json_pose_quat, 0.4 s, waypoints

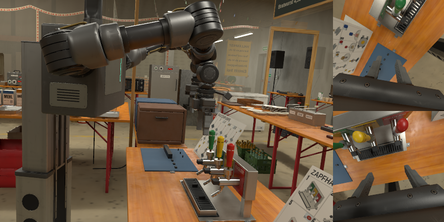R 461 60 1072, 0 0 -100, 24 -97 0, 80. L 437 360 1101, 0 0 -100, -84 -54 0, 35. Base. Camera 409 -988 1287, -8 99 -15, 99 9 7
{"right": {"position": [0.461, 0.060, 1.072], "rotation": [0.000, 0.993, 0.121, 0.000], "gripper": 0.080}, "left": {"position": [0.437, 0.360, 1.101], "rotation": [0.001, 0.878, -0.480, -0.001], "gripper": 0.035}, "base": [0.000, 0.000, 0.000]}

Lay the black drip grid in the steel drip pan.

{"done": true}
